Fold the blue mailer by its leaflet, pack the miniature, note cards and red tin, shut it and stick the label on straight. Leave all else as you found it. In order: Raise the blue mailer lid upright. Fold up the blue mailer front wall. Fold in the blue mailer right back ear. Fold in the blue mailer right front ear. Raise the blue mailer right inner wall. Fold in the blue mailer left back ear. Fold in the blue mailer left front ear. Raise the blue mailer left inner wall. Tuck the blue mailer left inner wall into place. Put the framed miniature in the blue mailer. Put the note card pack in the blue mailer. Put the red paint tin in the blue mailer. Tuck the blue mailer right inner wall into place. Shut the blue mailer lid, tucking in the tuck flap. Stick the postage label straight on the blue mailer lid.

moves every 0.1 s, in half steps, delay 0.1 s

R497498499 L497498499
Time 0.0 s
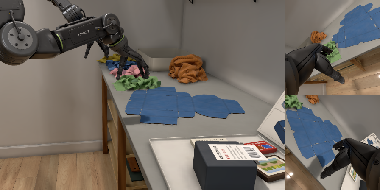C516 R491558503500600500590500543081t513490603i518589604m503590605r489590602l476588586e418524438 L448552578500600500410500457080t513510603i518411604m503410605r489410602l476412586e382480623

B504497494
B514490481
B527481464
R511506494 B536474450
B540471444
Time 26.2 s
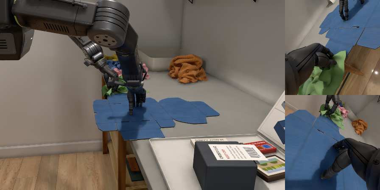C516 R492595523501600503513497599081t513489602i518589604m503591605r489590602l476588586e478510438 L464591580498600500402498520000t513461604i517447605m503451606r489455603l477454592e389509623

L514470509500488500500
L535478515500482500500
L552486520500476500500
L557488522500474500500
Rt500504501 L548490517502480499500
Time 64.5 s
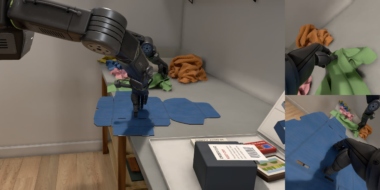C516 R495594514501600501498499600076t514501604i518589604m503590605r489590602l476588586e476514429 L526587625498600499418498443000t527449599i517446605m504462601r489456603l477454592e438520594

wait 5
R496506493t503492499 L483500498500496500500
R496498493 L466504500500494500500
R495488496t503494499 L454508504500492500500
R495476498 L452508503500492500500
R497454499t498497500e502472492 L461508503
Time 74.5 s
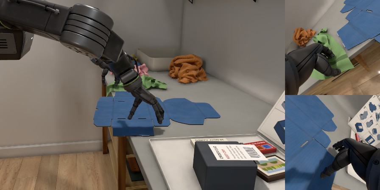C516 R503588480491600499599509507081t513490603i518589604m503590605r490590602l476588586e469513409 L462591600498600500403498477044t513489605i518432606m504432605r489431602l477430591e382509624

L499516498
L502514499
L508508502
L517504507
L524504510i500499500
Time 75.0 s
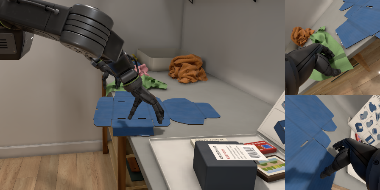C516 R503588480491600499599509507081t513490603i518589604m503590605r490590602l476588586e470513409 L463594600498600500403499477043t513489605i517434606m504432605r489432602l477430591e384510624

L528502510i500498500
L530502513i500497500
L533502514i500496500
L534502516i500495500e532500496
L533500514m499499500e532498496
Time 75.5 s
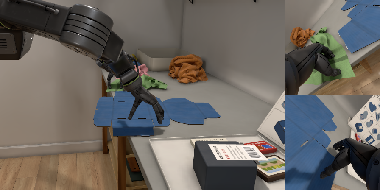C516 R503588480491600499599509507081t513490603i518589604m503590605r490590602l476588586e470513409 L469595603498600500403498477043t513489605i517434605m504433605r489432602l477430591e389510623

L524488510e520492499
L512472505
L503458501
L495452496i500502500m501500500
L485442485
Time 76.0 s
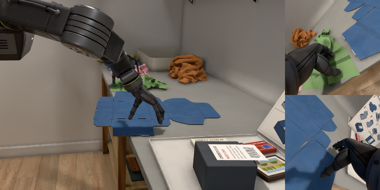C516 R504588480491600499599509507081t513490603i518589604m503590605r490590602l476588586e469513409 L473590605498600500403498477045t513489605i517430605m503432605r489432602l477430591e389508623

L475432475
L470430466
L470434466
L478452476
L485470485
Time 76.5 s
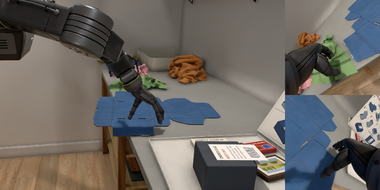C516 R503588480491600499599509507081t513490603i518589604m503590605r490590602l476588586e470513409 L468576599498600501403499477044t513489605i517432605m504432605r489432602l477430591e381505624

hold
hold
hold
R463486490500500479500 L532502467499506503500t500503500i500497500m500497500r500497500l500497500
R428474484501500461500 L564504438498512505500t500509500i500491500m500492500r500492500l500494500
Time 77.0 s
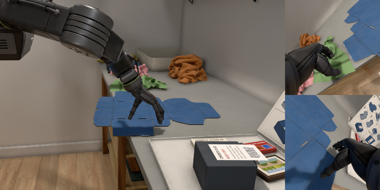C516 R503588480492600499599508507081t513490603i518589604m503590605r490590602l476588586e469513408 L467574598498600500403498477044t513489605i517432605m504432605r489432602l477430591e382505624

R409482483503500460500e481522474 L581506422498514505500t500514500i500486500m500486500r500486500l500490498e620498483
R410502489505500475500e504498507 L577504427498514505500t500517499i500484500m500483500r500483500l500489496
R418518494503500489500e537448555 L571504434500512504500t500514498m500486500r500489500l500490496
R445514495502500495500e539438561 L577508431500514504500i500494499r500493499
L579520432500512504500i500497499r500496499l500496498
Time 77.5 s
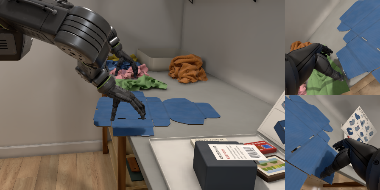C516 R486587478513599502599487508081t513490603i518589604m503590605r490590602l476588586e471509412 L484575583493600500401493487080t513508604i518413605m504412605r489413603l477415587e407504619

R493500495498502501500 L567548452499508503500l499498499
L548570476
L527564495
L512542501
L504518503
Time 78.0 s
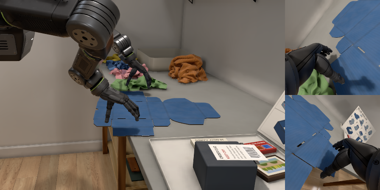C516 R484587477513599501599487507081t513490603i518589604m503590605r490590602l476588586e472507413 L497586575490600500401490492080t513511603i518411604m504411605r489410602l476413586e420510612

hold
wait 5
R499500498
hold
hold
hold
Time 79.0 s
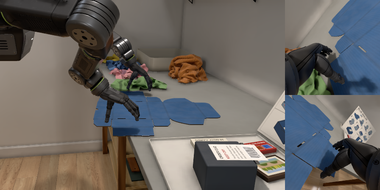C516 R484588477513599501599487507081t513490603i518589604m503590605r490590602l476588586e472507413 L497588575491600500401491492080t513511603i518411604m504411605r489410602l476412586e420511612

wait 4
R499518498 L495518498
R498534496500498500500 L491536496
R498538496 L491540496e509518491
R499526498 L493528495e508510493
R499518498 L488514491
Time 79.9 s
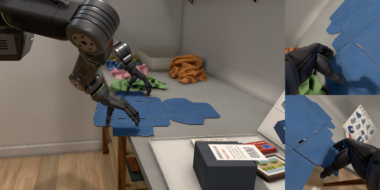C516 R484593477513599501599487508081t513490603i518589604m503590605r490590602l476588586e472511414 L496594575491600500401491492080t513511603i518411604m504411605r489410602l476412586e421513611

R502514499 L483506484
R509508500 L483504486
R516502500 L490504490
R522500490 L491504484499498503500m501504501
R523498479500496500500e483500464 L488504473499496503500m502505502
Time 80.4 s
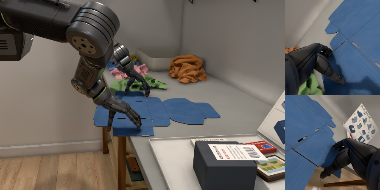C516 R487595476513599501599487508081t513490603i518589604m503590605r490590602l476588586e472512414 L494594573492600500401492491080t513511603i518411604m502407604r489410602l476412586e420514611

R522498472500492500500e473508451 L482504467499494503500m502506502
R523498472502490499500e469512446 L478504467499492503500m502507502
R523500472502488499500e469510451 L477504469499490503500m502508502
R525500475502488499500e470506453 L478504471499488503500m502508502
R524500478500488500500e472508461 L480504475499488503500m502508502
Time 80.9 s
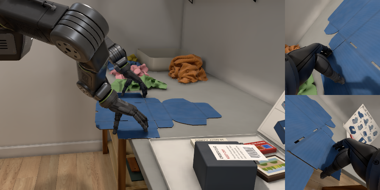C516 R492595471513599502598487515081t513490603i518589604m503590605r490590602l476588586e466513403 L491594566493600500402493484080t513511603i517411604m503408605r489410602l476412586e421516610

R522498481499488498500e478506471 L480504479499488503500
R518498488499490498500e484504479 L483504484499490503500i501501500m501508502
R512498493500492500500e489504488 L483504489
R507498496 L488504495497496504500
hold
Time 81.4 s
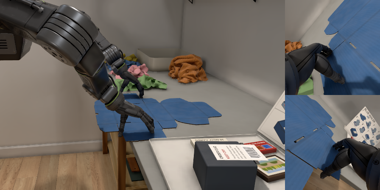C516 R496595468513599502597487522081t513490603i518589604m503590605r490590602l476588586e462514398 L488594563493600499403493478080t513511603i518411604m504410605r489410602l476412586e422517610

L495506498i500501501
Li500500501
R498500501 Lm500508501
hold
Lm500508501
hold
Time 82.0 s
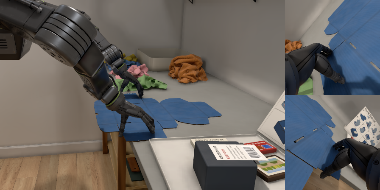C516 R497595468513599503597487522081t513490603i518589604m503590605r490590602l476588586e462514397 L488594563493600499403493477080t513511603i518412605m504411605r489410602l476412586e422517610

R499500503 Li500499499
L493506499500500504500
Lm499506501
Li500499499
L496506500
hold
Li500498499
Lm500504501
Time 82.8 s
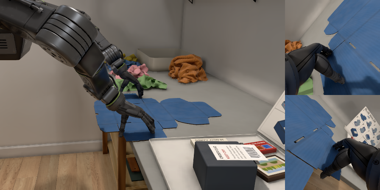C516 R497595468513599503597487522081t513489603i518589604m503590605r490590602l476588586e462514398 L488594563493600499403493477080t513511603i517412604m503412605r489410602l476412586e422517610

R496496500 L496492500m500504502
R490492499 L498470501
R489482497 L494450476498510501500
R492468498 L481440431498530496500m500497499
R497456499 L465444389499546494500i500498499m500495498e525480487
R500450500 L458448368500554491500
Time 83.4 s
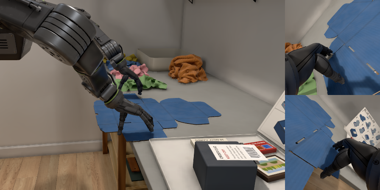C516 R495592468513599503597487522081t513490603i518589604m503590605r490590602l476588586e461512396 L486586556493600499401493487080t513511603i517413605m503414606r489410602l476412586e423513610

R522456499500490500500 L458450363500556491500
R561462499499470503500e498456492 L458450363500556491500m500499500
R596468496497454504500e500458496 L465460389499546494500
R613470494497446504500e507460505 L478476434498528496500
R614470496499446503500e516466517
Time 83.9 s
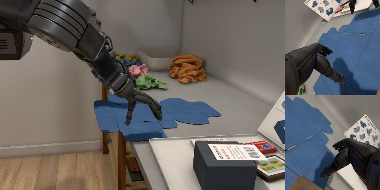C516 R507583467510599503591489540081t513490603i518589604m503590605r489590602l476588586e460504394 L478576528500600501404499527080t513511603i517414605m503410605r489410602l476412586e432511603

R606470498501448502500e529456537 Le502496499
R591474501502452504500e543434563
R573476501501464502500e545428576
R564474502500476496500e535458561
R554480498500484496500e511514517
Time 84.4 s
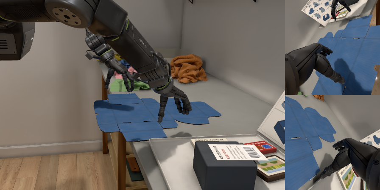C516 R527578467505600506571492570081t513490603i518589604m503590605r490590602l476588586e468492405 L477575526500600500404500529080t513511603i517414605m503410605r489410602l476412586e432511603

R544484497499484498500
R535490493500482500500
R528492496500484500500
R520494499500488500500
hold
